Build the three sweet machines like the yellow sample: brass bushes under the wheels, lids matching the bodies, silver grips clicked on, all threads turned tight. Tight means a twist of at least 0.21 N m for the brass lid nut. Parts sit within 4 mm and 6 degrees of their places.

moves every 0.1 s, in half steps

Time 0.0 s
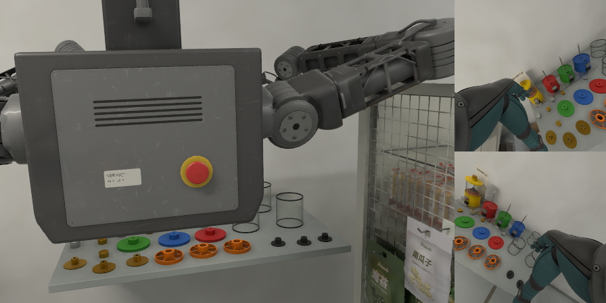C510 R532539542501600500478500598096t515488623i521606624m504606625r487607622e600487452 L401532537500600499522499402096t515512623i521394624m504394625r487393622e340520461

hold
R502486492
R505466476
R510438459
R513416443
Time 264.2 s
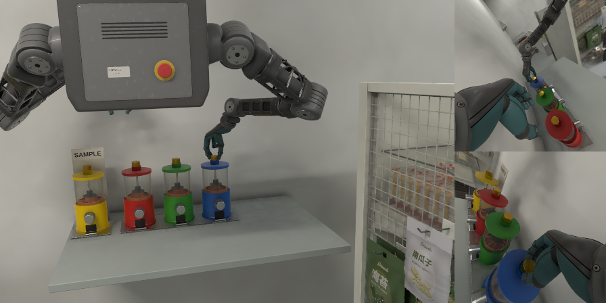C510 R484575650501600500417501555023t515527624i524565626m506565625r490541563e562518570 L397526633501600500403500474043t515482625i524424626m506424625r490460566e329517563

Ri497481493r500500497
Rt501533486r500500497
Rt500533487
Rr500501497
R498498500500504500500
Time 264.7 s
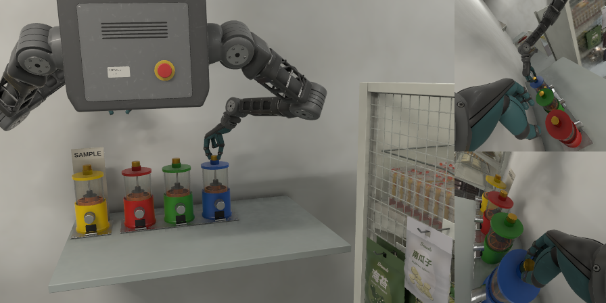C510 R484575650501600500414501551022t516528624i524565626m505565625r490541558e562518571 L397526633501600500403500474043t515482625i524424626m506424625r490460566e329517563

R498500500500526500500
R498500500500550500500t499533487m501486494r500501499
R500498500500566500500
R500498502500568500500t502526491i498487496m500488495r500501499
R502498504500560500500t505523493i498489497m499488496
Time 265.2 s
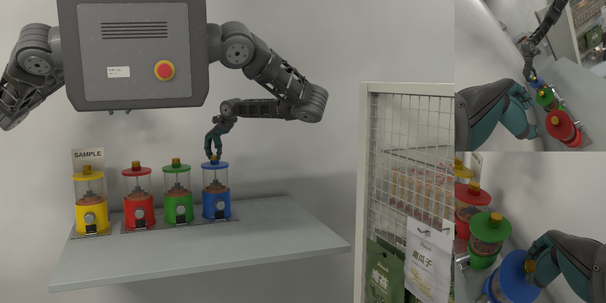C510 R483576650501600499441501581021t507528623i525562625m507567625r490543556e562521567 L397526633501600500403500474043t515482625i524424626m506424625r490460566e329517563

R504498504502546500500t510526491i497488496m499486494
R506498504502528500500t513530489i497488495m499483493
Rt515532487i496486494m499482492
Rt516532488i496487495
Rt517532487i496487495
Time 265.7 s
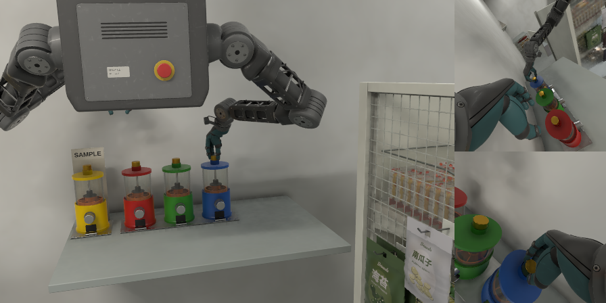C510 R483576650499600500459499591020t506529623i525560625m506567625r490543556e561524566 L397526633501600500403500474043t515482625i524424626m506424625r490460566e329517563

hold
R502498502500500500500
hold
Rt516533487
hold
R500500500500500500500t517533487i496486495
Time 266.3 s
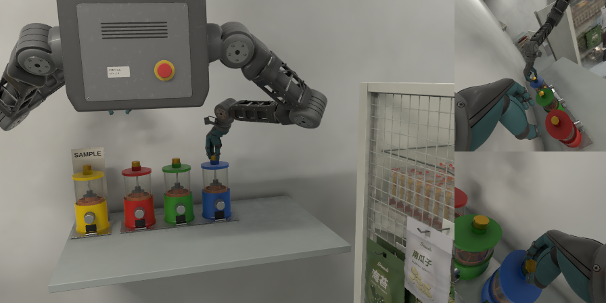C510 R483576650499600501459499591020t507529623i525560625m506567625r490543556e561524565 L397526633501600500403500474043t515482625i524424626m506424625r490460566e329517563

hold
Rt518533486
hold
R500500502t514524492i497490496m500487495
R502498504498496498500t504507499i499497499m500496499
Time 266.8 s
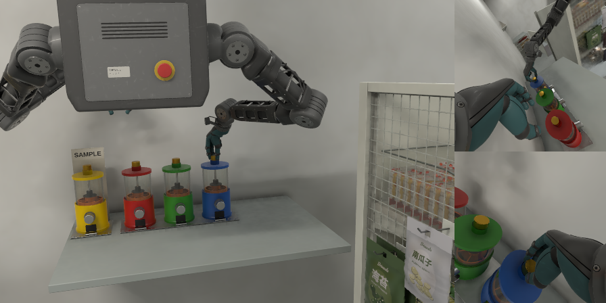C510 R483576650499600501458498591020t508528623i526560625m506567625r490543556e561524565 L397526633501600500403500474043t515482625i524424626m506424625r490460566e329517563

R504496504498488496500t499499500i500501500m500501500
R504496504498476496500t500497500i500504500m500503500
R504496504498462498500t500495499i500507500m500505500
R504498502498446500500t504491500i500513500m500511500r500498505
R502498502500438500500t508501501i498502501m500496500r500497510
